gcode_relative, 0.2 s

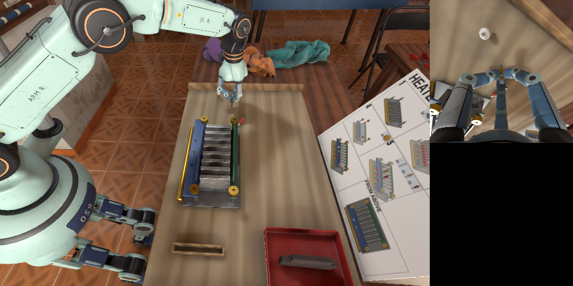R 502 383 66, 0 0 -100, 100 -1 0, 7, tips 0 -11 145, 11 6 146, -10 5 146. Base. Camera 488 -250 566, -6 63 -77, 100 5 -3

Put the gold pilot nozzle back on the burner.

G91 G1 X0.0 Y0.0 Z11.4 A0.0 B0.0 C0.0 S20.7
